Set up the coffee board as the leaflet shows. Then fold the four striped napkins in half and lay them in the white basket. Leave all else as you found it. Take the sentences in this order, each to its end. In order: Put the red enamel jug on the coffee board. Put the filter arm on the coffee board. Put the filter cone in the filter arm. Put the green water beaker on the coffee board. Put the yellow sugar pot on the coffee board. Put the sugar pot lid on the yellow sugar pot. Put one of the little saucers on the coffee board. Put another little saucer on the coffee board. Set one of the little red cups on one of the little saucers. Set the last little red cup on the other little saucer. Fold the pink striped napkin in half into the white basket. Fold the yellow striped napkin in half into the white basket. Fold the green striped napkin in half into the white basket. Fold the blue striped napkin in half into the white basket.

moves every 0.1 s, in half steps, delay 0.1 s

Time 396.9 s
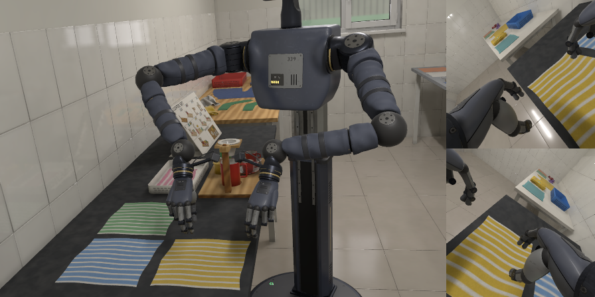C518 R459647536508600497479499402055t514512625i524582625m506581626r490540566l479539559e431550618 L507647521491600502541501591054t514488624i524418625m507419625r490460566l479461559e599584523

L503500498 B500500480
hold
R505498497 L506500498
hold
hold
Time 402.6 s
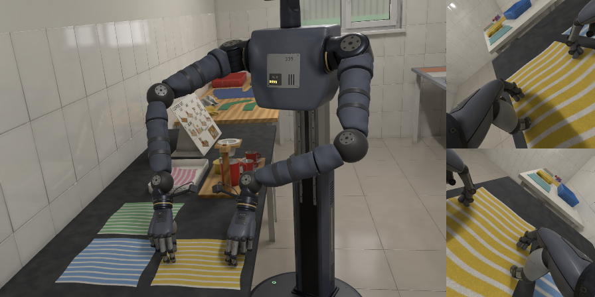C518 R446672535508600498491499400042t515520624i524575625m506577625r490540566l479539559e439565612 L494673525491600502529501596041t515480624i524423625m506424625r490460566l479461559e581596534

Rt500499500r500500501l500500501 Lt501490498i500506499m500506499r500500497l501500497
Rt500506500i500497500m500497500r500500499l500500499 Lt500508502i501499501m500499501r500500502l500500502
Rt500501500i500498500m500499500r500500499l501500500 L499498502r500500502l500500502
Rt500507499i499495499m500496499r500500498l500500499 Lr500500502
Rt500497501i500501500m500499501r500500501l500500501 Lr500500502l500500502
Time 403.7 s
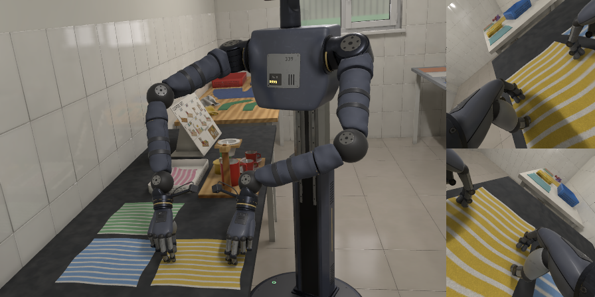C518 R446672535508600498491499400037t515521625i524573625m506573626r490540566l478539560e439565612 L494673526491600502529501596037t515479625i524427626m506428625r490460566l479461560e580596534

R500502500498500499500t500507499i500498500m500497499r500500499l500500499 Lt500493498i500503499m500503499r500500499l500500499
Rt500502500i500499500m500499500 L500502500t500488498i499505499m500505499r500500497l501500497
Ri500499500m500498500r500501500 L498502499i499505499m500504499
Ri500499500r500500501l501500500 Lt500504501i500499501m500499501r500500501l500500501
Rt499499500m500498500 Ll500500502
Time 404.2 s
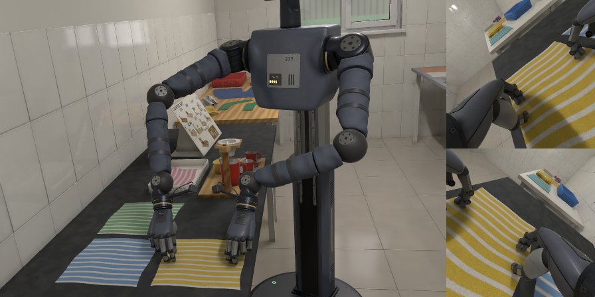C518 R446672535509600497491498400032t515524625i524571625m506571625r490540566l478539559e439566613 L494673525491600501529502596023t515470623i523432625m506432624r490460564l479461558e580597535

Rt500501500m500499500 Lt500505501i501500501m500500501
Rt500507499i500497500m500497499r500500499 Lt500503501i500501500
Rt501512497i500495499m500494498r500500497l500500497
R502500501t501513497i499495499m500493498
Rt500507498m500496499r500500497l501500497 Lt500502500
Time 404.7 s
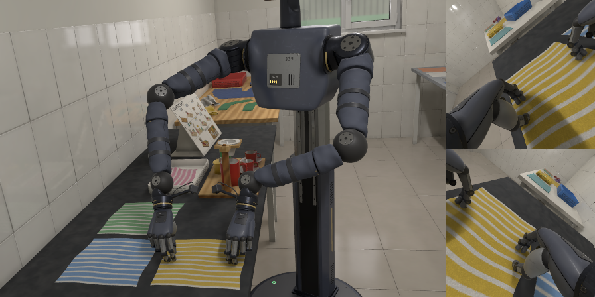C518 R446673535509600497491498400019t516532623i524566625m506567624r490540564l479539558e439566613 L494673525491600501529502596027t515474624i524431626m506432625r490460566l479461559e580597535

Rt499491502i500503501m500503502r500500499l501500500
Rm500504502r500500502l500500503 Lt500503500
hold
hold
R503502500494500501500r500500501 L500500503496498502500m501500500
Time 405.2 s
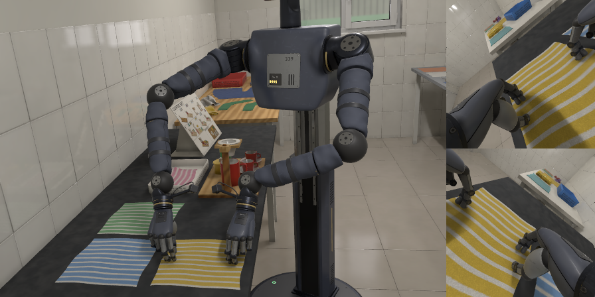C518 R446672535509600497491498400027t515526624i523568625m506567625r490540565l479539559e439566613 L494673525491600501529502596029t515475624i523431626m506432625r490460566l479461559e580597535

R502500501490500500500t500499500m500502500 L500500503490498502500
R497500503492502501500m500501500 L500502503492500504500t499501501
hold
Rm500499500 Lm499500500
R500502500
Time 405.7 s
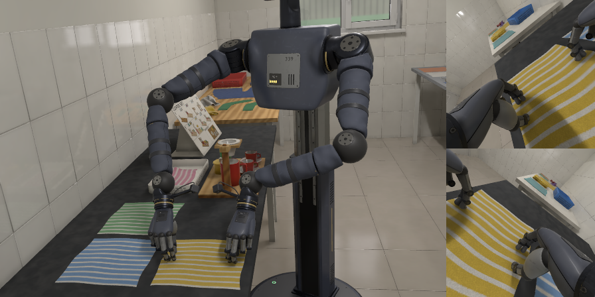C518 R446672535508599492491493401028t515526624i523568625m506569625r490540566l479539559e438570619 L494672526489599496529507596028t514474625i523431626m507432625r490460566l479461559e580597535

R500502500 Lt501502500
hold
L500502500
R500496497503498500500 L501496498501500498500
R500490497t499495501i500504500m500504500 L500490497504500498500t501506500i500496500m500496500
R498488493506500499500 L501488493504500498500t500505500
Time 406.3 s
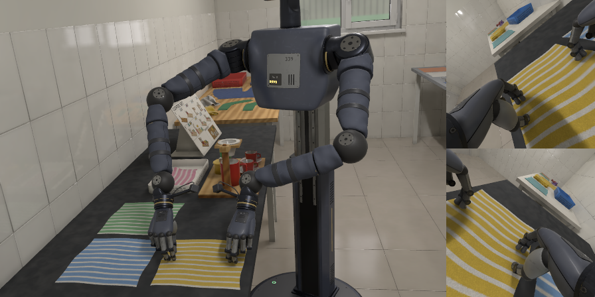C518 R446671534508599493492494401030t515524624i523569625m506569625r490540566l479539559e438568617 L494672525490599497529505596031t515477625i523430626m506431625r490460566l479461559e581597535

R497492495t500496500m500504500 L502490491504500498500t500502500
R496494492504500501500t500495500i500505500m500505500 L502494491503500500500t500504500i500495500m500495500
R497500495t500498500i500502500m500503500 L502498491503500500500t500502500i500497500m500496500
R496498492503500500500t500493500i500507500m500507500 L501500493503500500500t500506500i500493500m500493500
R497500495504500498500t500497500i500503500m500503500 L499500492503500500500t500503500i500497500m500497500
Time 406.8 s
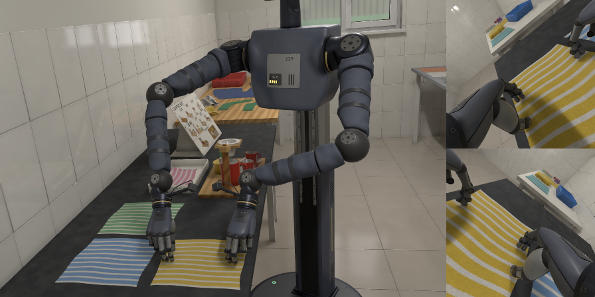C518 R445670533508600497491498400042t515519625i523575626m506575625r490540566l479539559e439564612 L494670524491600500529502596042t515482625i524424626m506424626r490460566l479461559e581596534

R498500493t500491500i500509500m500509500 L501502493t500509500i500492500m500492500
R498502493 L501502493
Rm500505500
R500502500 L500502500
hold
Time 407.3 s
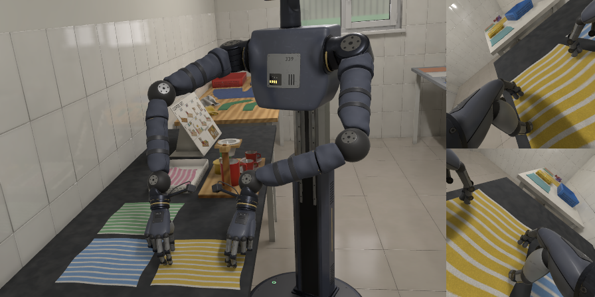C518 R444671532509600498491499400061t514509625i523585626m506585625r490540566l479539559e441562608 L494671522491600501529501596060t515491625i524416626m506415626r490460566l479461559e581596533

R500504500 L500506500
R500508500 L500508500
R502510501 L502510501
R500506500
L500502500
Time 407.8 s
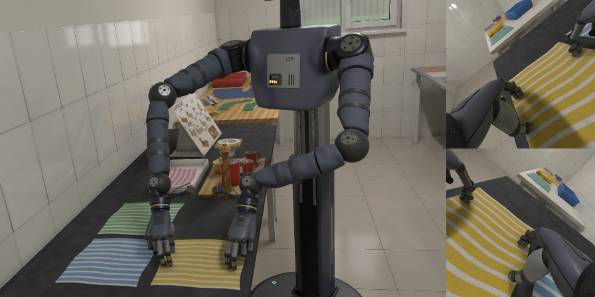C518 R444672532509600498491499400061t515509625i523585626m506585625r490540566l479539559e442564608 L495673522491600501529501596061t515491625i524416626m506415626r490460566l479461559e581596534

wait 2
Rm500499500 L500500500t500496500i500501500m500501500
Rt501507500i500496500m500496500r500501499l500500499 Lt501491500i500503500m500504500r500500499l500500499
Rt501501500i500499500m500499500r500501500l500500501 Lt501487499i500505500m500506499r500500497l501500497
Rt501509499i500495499m500495499r500500499l500500499 Li500505500m500506499
R502500501t501517497i500490499m500489498r500500497l501500497 Lt500492499i500505499m500505499r500500497l501499497
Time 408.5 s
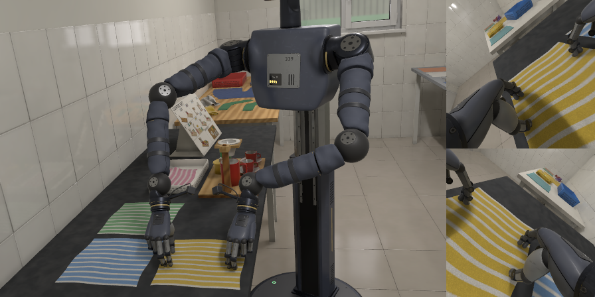C518 R444672532509600498491499400056t515512625i523583626m506583625r490540565l479539559e442564608 L494673522491600501529501596050t516484624i524419626m506419625r490460565l479461558e581596534

Rt501521496i499488499m500487498 Lt499507501i500499500m500498501r500500502l500500502
Rt499493500i500503500m500503501r500500502l500500502 Lt499509501r500500502l500500502
Rt499486502i501507501r500500502l500500502
Rr500500502l500500502 L500500500t500505500m500498500r500500502l500500502
Rr500500501l500500501 Lt500502500
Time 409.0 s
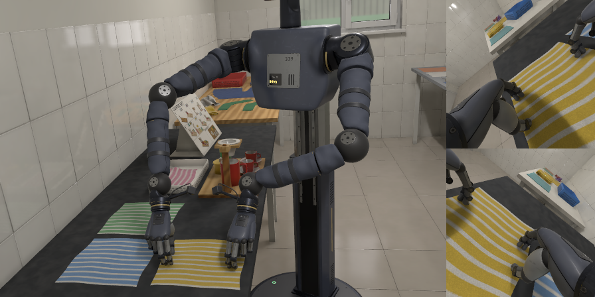C518 R444672532509600498491499400046t515518624i523579625m506578625r490540565l479539559e442564608 L494673522491600501529502596051t515486625i524420626m506420626r490460565l479461558e581596534

Rt500501500i500499500m500499500 Lt500499500i500502500m500502500
Rt500501500 Lt500496500i500501500
Rt500503500 L500500500501500498500t501490499i500504499m500504499r500500498l500500499
Rt500510499i499496499m500496499r500500499l500500499 Lt501481497i499508499m500508498r500500497l500500497
Rt501517497i499492499m500493498r500500497l501500497 Lt501480496i499510499m500510498r500500497l501500497
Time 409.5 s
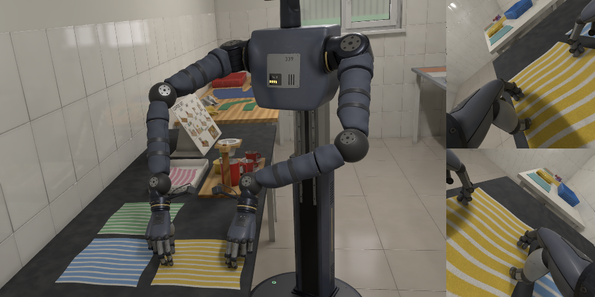C518 R444672532509600498491499400049t515516624i524579625m506579625r490540566l479539560e442564608 L494673522492600502529501596042t515480624i523423625m506423625r490460565l479461559e581596534

Rt501518497i499491499m500492499 Lt499507501i500499501m500499501r500500502l500500501
Rt500493501i501501500m500501501r500500501l500500501 Lt499514502r500500502l500500502
Ri501505501m500504502
Lr500500501
hold
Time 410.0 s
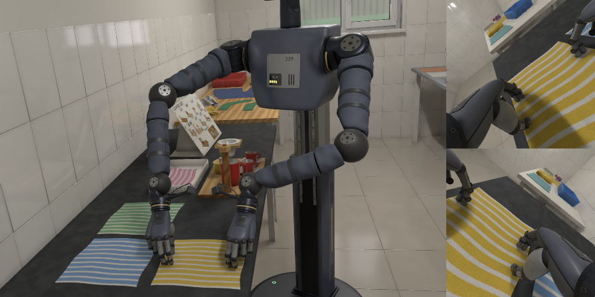C518 R444672532509600498491499400041t515520624i524576625m506576625r490540565l479539559e442564608 L494673522492600502529501596043t515482624i523424626m506424625r490460566l479461559e581596534

R500500503 L500500503
R501500506 L501500506
R502500510m500501500 L500500510
R503500512 L500500513
R501500511 L501500511
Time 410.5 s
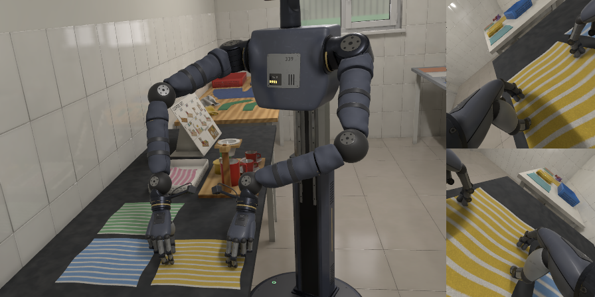C518 R445672533509600498491499400045t515517624i524577626m506577625r490540566l478539559e440564610 L494673524492600502529501596045t515483624i523424626m506423625r490460566l479461559e581597534

L502500507
hold
hold
hold
hold
L501498498
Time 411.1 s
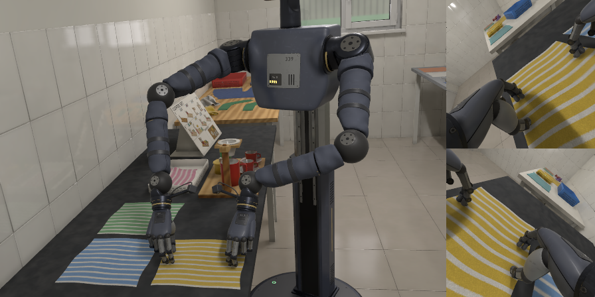C518 R445672534509600498491499400045t515517624i524577626m506577625r490540566l478539559e440564611 L495673525492600502529501596045t515483624i523424626m506423625r490460566l479461559e581597535

R499498494 L499498494
R499498492m500499500 L499498492
R499500489 L498500490
R499500492 L498500490
R499498494
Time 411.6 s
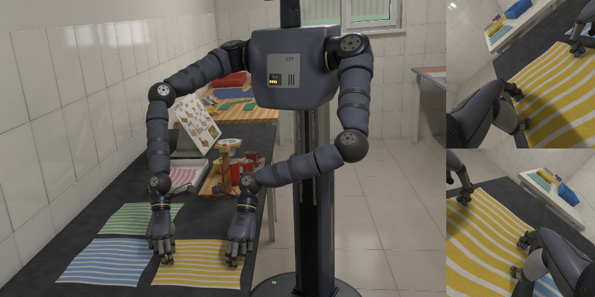C518 R445672532509600498491499400045t515517624i524577626m506576625r490540566l478539559e441564609 L494673523492600502529501596045t515483624i523424626m506423625r490460566l479461559e581597534

Rm500501500
R500500500
hold
L501500498
R502502501 L501502498
R502504501 L502504501
R501504506 L501502506
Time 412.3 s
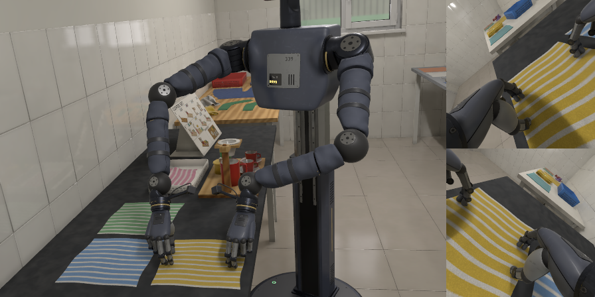C518 R444672532509600498491499400045t515517624i524577626m506577625r490540566l478539559e442564608 L494673522492600502529501596045t515483624i523424626m506423625r490460566l479461559e581597534

R502502510 L502502510
R503502512m500499500 L503502512
R500502513m500498500 L502502514500500500500
hold
R502502504500500500500m500497500 Lm500502499
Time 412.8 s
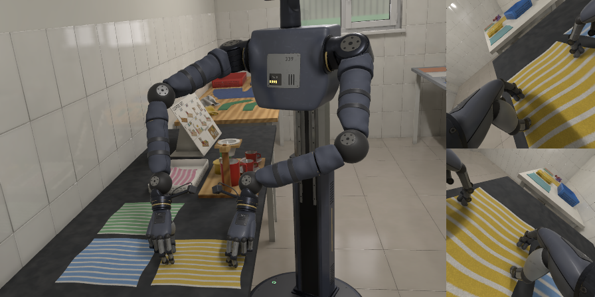C518 R445672534509600498491499400046t515517624i524577626m507578625r490540566l478539559e440565611 L495673524491600501529501596045t515483624i523424626m506422625r490460566l479461559e581597535

hold
Lm500502500
Rm500497500
Ri500499500m500498500 Li500501499m500499500
R500502503500500500500t500505500i500497500m500497500 Lt501495500i500504499m500501500r500500499
Rt500503500i500496500m500496500 Lt501489499i500506499m500504499r500500497l500500498
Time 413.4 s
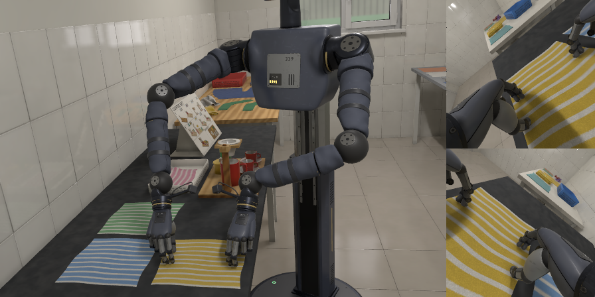C518 R445672534509600498491498400046t515517624i524577626m506578625r490540566l478539559e440565612 L495673525492600501529501596044t515483624i523424626m506424625r490460566l479461559e581597535

R500502503499500502500t500506499m500496499 Lt502481496i500509498m500508498
Rt501513498i499493499m500491498r500500498l500501498 Lt502477494i499512498m500512497r500500497l501500497
R500502500t500501500i500498500m500498500r500500501l501500500 Lt499507501i500497501m500499501r500500502l500500502
Rt500503500i500497500m500497500r500500499l501500499 Li501493502r500500502l500500502
Rt500505500i500496500m500497500r500500497l500500498
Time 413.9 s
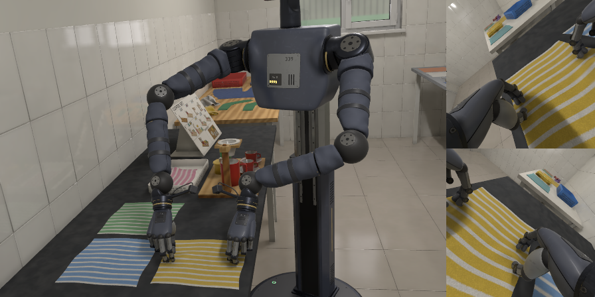C518 R445673535508600497491498400030t516526623i523570625m507572625r491540565l479539559e439566613 L495673525492600501529501596023t516469622i523432625m506431624r491460564l479461558e581597535

Rt500502500i500497500m500498500l500500497 Lt500506501m500498501r500500501l500500501
Rr500500497
Ri500499500m500499500r499501498l500501498
R500500500l500501499 Lt500498500i500501500
R501502498t499499500i500501500r500500501l500500501 Lt500493499i500503499m500502499r500499499l501500499
R500502497t499497500i500504500m500501500r500500502 L498502499t501489498i499505499m500504499r500500497l501500497
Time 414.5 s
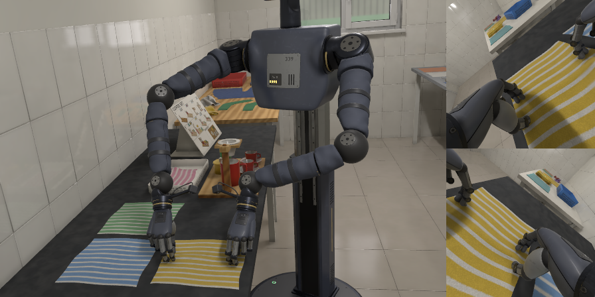C518 R445672535508600497491498400026t516527624i523566625m507570625r490541561l478540555e439566613 L495673525491600501529501596036t515479624i524428625m506428625r491460566l478461560e581597535

Rt499496501i500504500m500502501l500500502 Lt501489498i499505499m500505499
Ri500503500r500500502l500500502 Lt501494499r500500497l501500497
Rt500496501r500500502 Lt499508502i501497501m500497501r500500502l500500502
Rr500500502l500500502 Li501496501l500500502
Rr500500502
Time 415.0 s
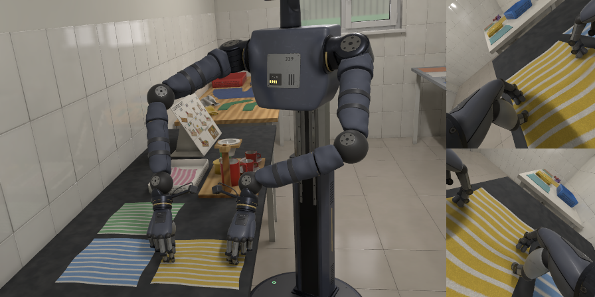C518 R445672534508600497491498400031t515525624i524571625m507570625r490541564l478540558e439566613 L494673525491600501529501596022t516469623i523432625m506432624r491460563l479461557e581597535

Rt500496500 Lt500505501m500498501r499500501l500500501
Rl501499501 Lt500505501l500500501
Rt499495500
Lt500505500
Rm499501500 Lm500498501
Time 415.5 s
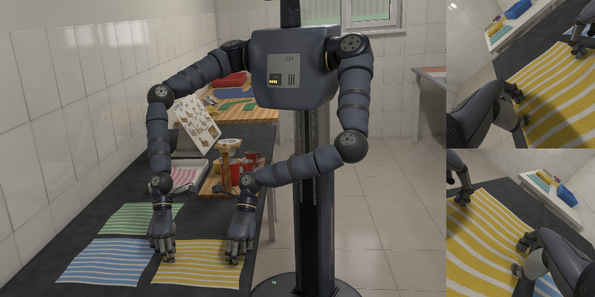C518 R445672534508600497491498400034t515522624i524571625m507570625r490540566l479539560e439566613 L494673525491600501529501596032t515476624i524429625m506430625r490460566l479461559e581597535

hold
Rt500498501 Lm501498501
Rt500501500i500499500m500499500
Rt500506499i500497499m500497499r500500498l500500498 Lt500500501
Rt500508498i500496499m500496499r500500497l501500497
Rt500506499r500500497 Lt500499500m500498501
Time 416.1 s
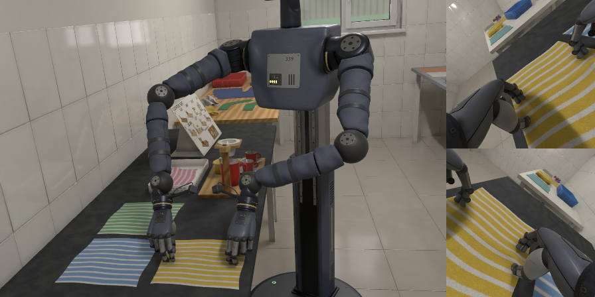C518 R445672535508600497491498400031t515523624i524569625m506569624r490540565l479539559e439566613 L495673525491600501529501596035t515479625i524429625m507429625r490460566l479461559e581597535

Ri500499500r500500497l501500497
Rt500500501r500500497
Lt500499500
Rt500498501m501500501r500501499l500501499 Lt500498500
Ri500500501r500501501l500501500 Lm500498500
Rl500500501
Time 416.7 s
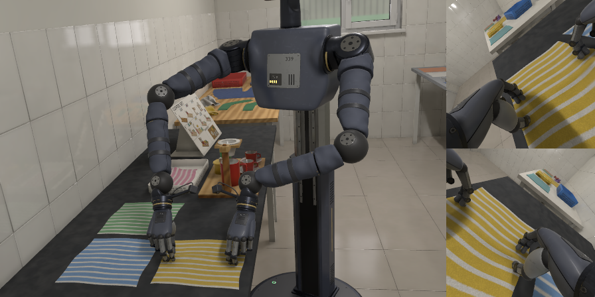C518 R445672534508600497491498400025t515527624i524567625m506567625r490541561l479540555e439566613 L494673525492600501529501596034t515478625i524429625m507429625r490460566l479461559e581597535

Rr500500502l500500502
Rt500499500i500499500m500499500r500500502l500500502 Lt500498500
Rl500500502
Rr500500502
Lm499499501
Lt500498499
Rl500500501
Lt500499500
Lt500501500
hold
Lt500501500m501498501
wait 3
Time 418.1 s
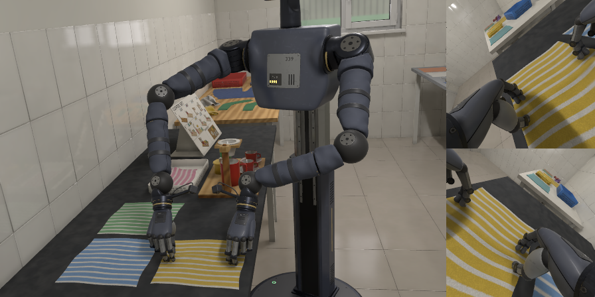C518 R445672534508600497491498400025t515527624i524567625m507566625r491541565l478540559e439566613 L494673525491600501529501596032t515477624i524429625m507429625r490460566l479461559e581597535

L500502500
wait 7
Lm500498500
hold
hold
hold
Lm499498501
Lt500502500i500498500m499497501
Rm500500501r500499501 L500496500t500503500m500496501
R500502500498500499500t500501500i500499500m500499500l500499501 L500492500t500505500i500496500m500494501
Rt500504499i500497499m500498499 L498490499i500496500m500494500
R502502501t501511497i499494498m499495498r499501498l501500498 L498492499t500503500m500498499
Rt502521494i499490497m499491497r500500497 Lt500505500i500495500m500497499
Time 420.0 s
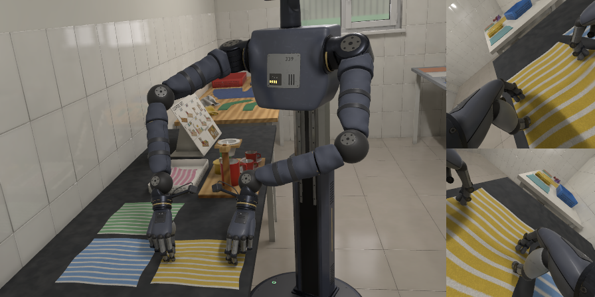C518 R445673534508600496491497400022t515528624i523564625m507565624r490540565l478539559e439567614 L494671525491600501529501596043t515481624i524425625m506422626r490460566l479461559e581597535

Rt502525491i499488497m499489496r500500497
Rt501517494r500500497l501500497
Rt500507498i499495499m500496499r500500497
Rt499501500i499497499m500498500r500500497l500500498
Rt499497502i500498500m501499501r500500497l500500498
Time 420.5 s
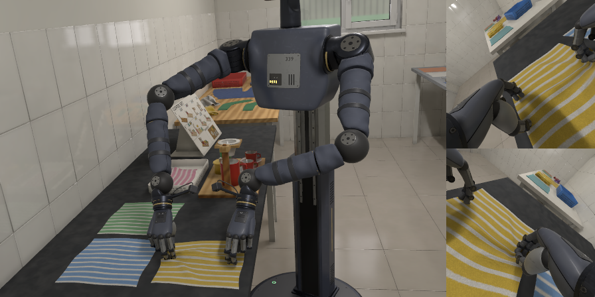C518 R445672534508600496491497400000t517547619i523556623m505556622r490540561l479539555e439567614 L494671525491600501529501596050t515486624i524421625m506420625r490460566l479461559e581597534

Rt499495503i500499501m501500502l500500498
R500502500t498493503i500500501m500502502r500501498l500501498
Rm500501501
Rt499497501r499502500l500501500
Rt499497502i501501501r499501502l500500501
Rm500501501r500500503l500500502
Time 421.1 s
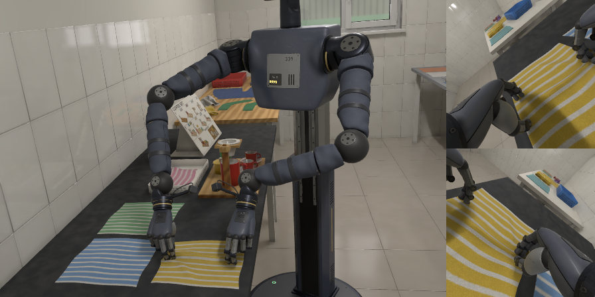C518 R445673534508600496491497400003t516539623i523556624m506556624r490541558l479540553e439567614 L494671525492600501529501596050t515486624i524421625m506420625r490460566l479461559e581597534

Rt500498501r500499503l500500503
Ri500499500m500500501r500499503
Rl501499502
Rt500505499i499497499m500497500r500500502l501499502
Rt501516494i498492497m500493497r500501500l501500500
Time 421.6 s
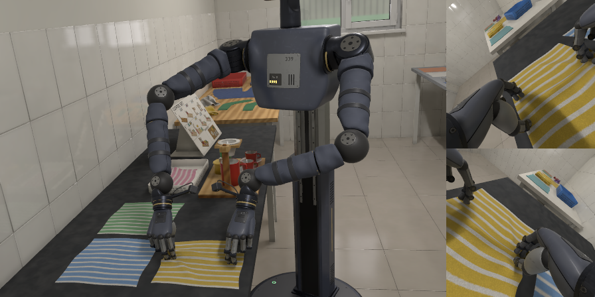C518 R445672534508600496491497400003t515538624i523556625m506556625r490540563l479539557e439567613 L494671525491600501529501596050t515486624i524421625m506420625r490460566l479461559e581597534

Rt503525489i498487495m499488494r500501498l500501498
Rt503524488i498487495m499488494r500500497
Rr500500497l500500498
Rm499490495r500501497l500501498
Rt499495503i500498501m500499502r500499506l500499505
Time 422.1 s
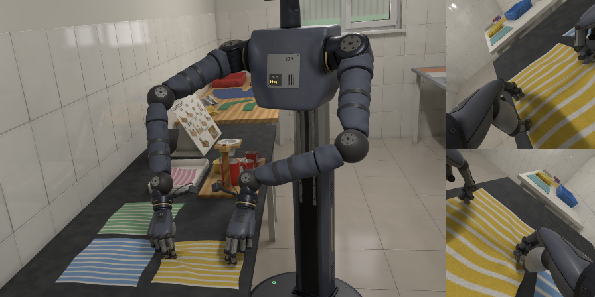C518 R445673534508600496491497400000t516547621i524552624m506550623r490541560l478540554e439567614 L494671525492600501529501596050t515486624i524421625m506420625r490460566l479461559e581597534

Rt499495504m501500503
Rt499497503i499496500m502500502
Rt499502501i499494499m501498501
Rt499504500
Rt500512495i497492497m500496498r500500499l501500499
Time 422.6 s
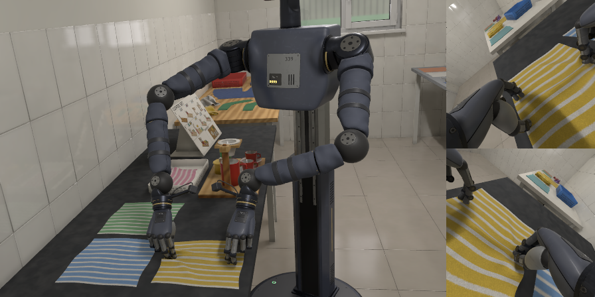C518 R445672534508600496491497400000t516543625i525550626m506547625r490540566l478539559e439567614 L494671525492600501529501596050t515486624i524421625m506420625r490460566l479461559e581597534

Rt502525489i495487495m499490494r500500497l501500497
R500500500t503536482i494482491m498485490
Rt504535483m498485491r500500497l501500497
Ri495481491m499487492r500500497
Rr500500497l500500498
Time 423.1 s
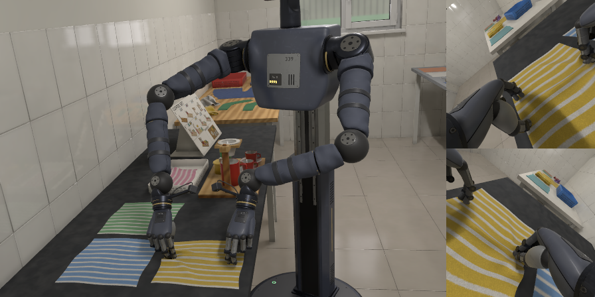C518 R445672534508600496491497400000t516547624i524551626m506545624r490540562l479539556e439566613 L494671525492600501529501596050t515486624i524421625m506420625r490460566l479461559e581597534

Rr500500497l500500498
Rr500500497l500501498
Rr500501497l500501498
R500498500l500501498
R502496501
